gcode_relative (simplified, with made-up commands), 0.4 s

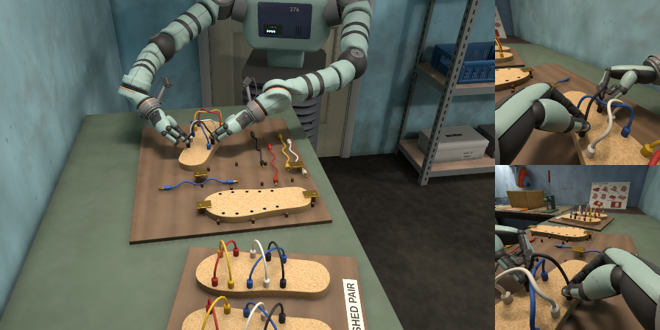R 689 -200 54, -18 68 -71, 96 27 1, 0, tips 16 31 106, 14 42 105, 6 37 58. L 657 -128 62, -14 -79 -60, -99 16 1, 0, tips 12 -34 106, 13 -47 106, 6 -37 62. Base. Camera 1622 146 632, -82 -15 -56, -18 98 0

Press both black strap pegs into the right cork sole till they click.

T1 G91 G1 X-0.3 Y0.2 Z0.3
T2 G91 G1 X0.3 Y1.8 Z-12.4
T2 M100 (thumb) 2.6 -19.2 -11.3
T2 M100 (index) 4.0 18.6 -12.9
T2 M100 (middle) 0.0 -0.1 -4.8
